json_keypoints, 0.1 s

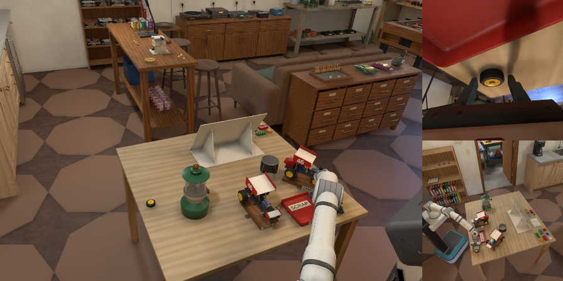R -79 -774 20, -51 -22 -83, 38 -92 1, 58. Base. Camera 198 583 1148, 24 -81 -54, -95 -31 5
{"arm": {"points": [-16.9, -747.5, 119.3, -93.5, -737.7, 19.5, -63.7, -809.6, 20.0]}, "base": [0.0, 0.0, 0.000]}

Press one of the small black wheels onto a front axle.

{"arm": {"points": [-17.6, -747.4, 117.9, -94.0, -737.5, 18.0, -64.3, -809.5, 18.5]}}
